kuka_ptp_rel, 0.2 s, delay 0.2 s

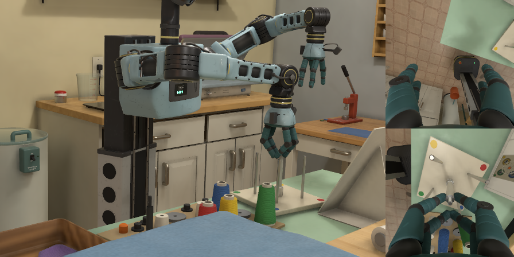R joints 102 32 -103 93 100 -83 64, 496 -115 149, 0 0 -100, 100 -8 0, 10, tips 18 -12 131, 19 14 131, -19 6 128, -19 -4 128. L joints 142 57 -124 99 117 -98 126, 448 300 315, 0 0 -100, 0 -100 0, 112, tips 19 66 131, 19 -66 131, -19 -66 131, -19 66 131. Torso joints 710. Base. Camera 1075 -1655 524, -48 86 -19, 87 49 3

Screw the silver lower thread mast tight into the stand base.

R: PTP_REL {A1 -0.03, A2 0.14, A3 0.05, A4 0.18, A5 -0.01, A6 0.16, A7 2.36}
R: GRIP(0.0)
